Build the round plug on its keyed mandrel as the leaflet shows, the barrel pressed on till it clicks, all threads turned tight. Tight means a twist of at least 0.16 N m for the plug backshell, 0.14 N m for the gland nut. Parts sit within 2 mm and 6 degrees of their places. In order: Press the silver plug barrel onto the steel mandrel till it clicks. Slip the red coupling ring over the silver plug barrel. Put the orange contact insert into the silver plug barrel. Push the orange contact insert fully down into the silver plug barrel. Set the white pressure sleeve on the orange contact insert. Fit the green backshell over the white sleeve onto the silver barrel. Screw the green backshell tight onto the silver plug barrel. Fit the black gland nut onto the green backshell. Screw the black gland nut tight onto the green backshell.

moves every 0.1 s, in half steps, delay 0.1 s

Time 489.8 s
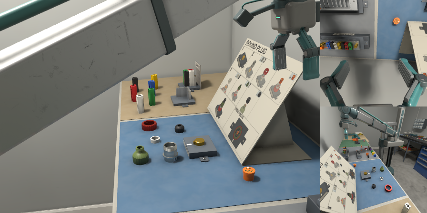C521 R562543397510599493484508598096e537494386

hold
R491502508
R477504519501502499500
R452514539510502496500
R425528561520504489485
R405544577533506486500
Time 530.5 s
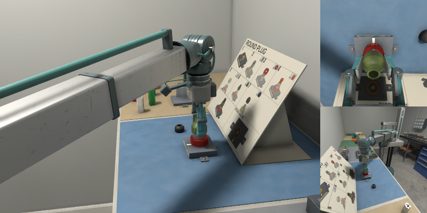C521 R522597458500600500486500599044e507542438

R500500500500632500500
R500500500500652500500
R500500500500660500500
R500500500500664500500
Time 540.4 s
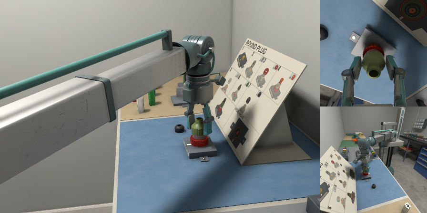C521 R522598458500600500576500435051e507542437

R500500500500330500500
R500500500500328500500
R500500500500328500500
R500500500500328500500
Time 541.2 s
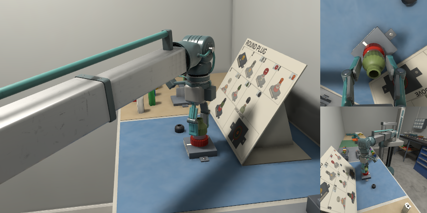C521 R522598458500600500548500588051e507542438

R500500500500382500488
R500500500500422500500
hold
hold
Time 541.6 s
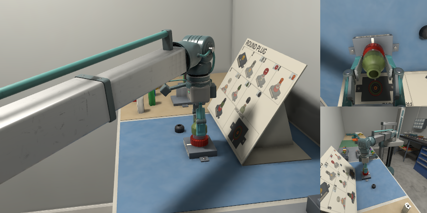C521 R522598458500600500490500599045e507542438

hold
hold
R500500500500508500500
R500500500500548500500
R500500500500594500500
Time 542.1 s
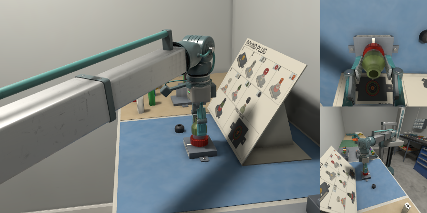C521 R522597458500600500486500599044e507542438

R500502500500632500500
R500502500500652500500
R500502500500660500500
R500502500500664500500
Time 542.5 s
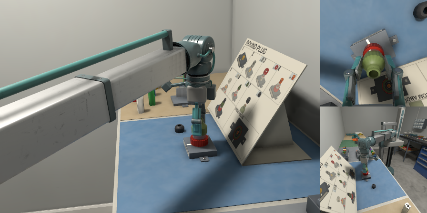C521 R522598458500600500539500592044e507542438

R500502500500664500500
R500502500500664500500
R500502500500664500500
R500502500500664500500
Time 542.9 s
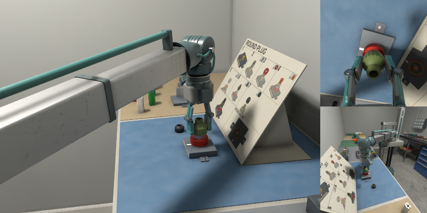C521 R522598458500600500591500541044e507542438

R500502500500666500500
R500502500500666500500
R500502500500666500500
R500502500500664500500
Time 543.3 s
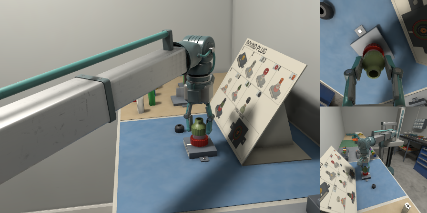C521 R522598458500600500586500449044e507542438

R500502500500664500500
R500502500500664500500
R500502500500664500500
R500502500500664500500
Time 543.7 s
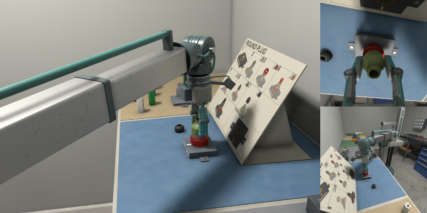C521 R522598458500600500518500402044e507542438

R500502500500664500500
R500502500500664500500
R500502500500658500500
R500502500500646500500
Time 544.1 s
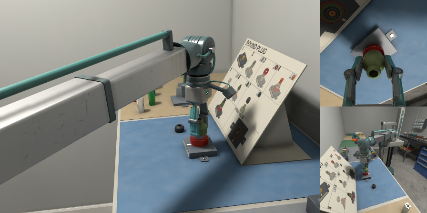C521 R522598458500600500438500422044e507542438

R500500500500610500500
R500500500500572500510
R500500500500536500507
hold
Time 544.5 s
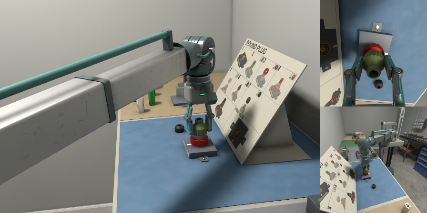C521 R522598458500600500403500475046e507542438

hold
hold
hold
R500500500500450500500
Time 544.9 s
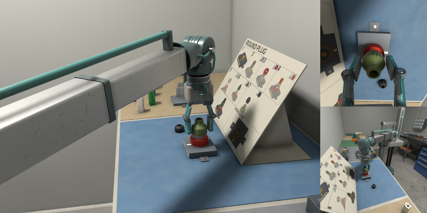C521 R522598458500600500402500482052e507542438

R500500500500402500500
R500500500500358500500
R500500500500340500500
R500500500500332500500
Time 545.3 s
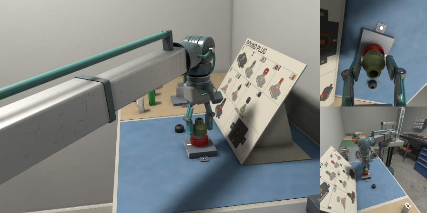C521 R522598458500600500415500448052e507542438

R500500500500330500500
R500500500500328500500
R500500500500328500500
R500500500500328500500
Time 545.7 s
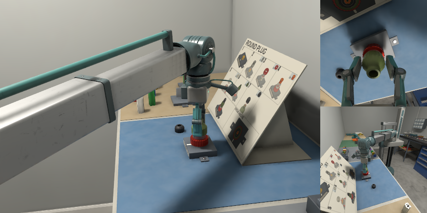C521 R522598458500600500485500401052e507542437

R500500500500328500500
R500500500500328500500
R500500500500328500500
R500500500500328500500
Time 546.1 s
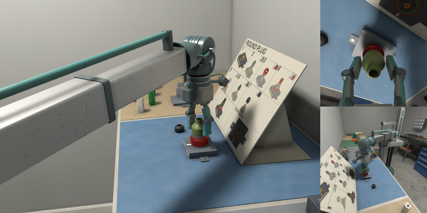C521 R522598458500600500568500427052e507542437

R500500500499328499500
R500500500499328499500
R500500500500328500500
R500500500500330500500
